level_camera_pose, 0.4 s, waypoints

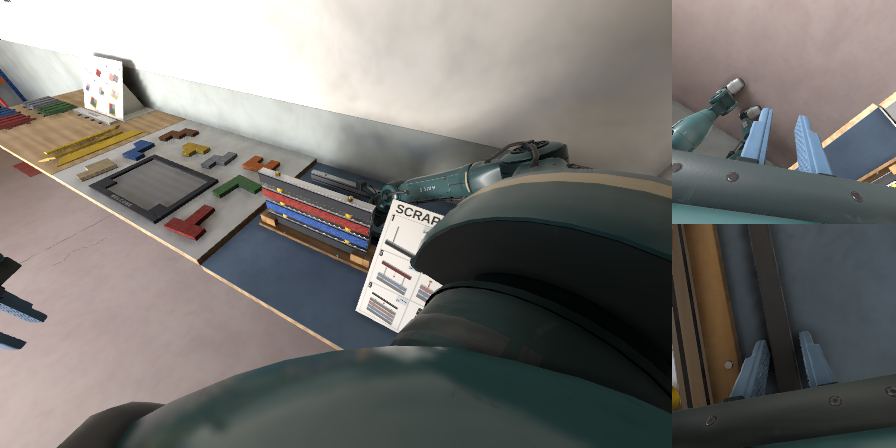R 68 584 568, -44 86 26, 50 0 87, 33. L -439 345 134, 2 100 1, -1 -1 100, 26. Base. Camera 604, 0 71 70, 100 0 0
R517646392456586526550500587033 L390586284502600501499499600026 B500500500

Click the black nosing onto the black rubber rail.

R517646392456586526550500587000
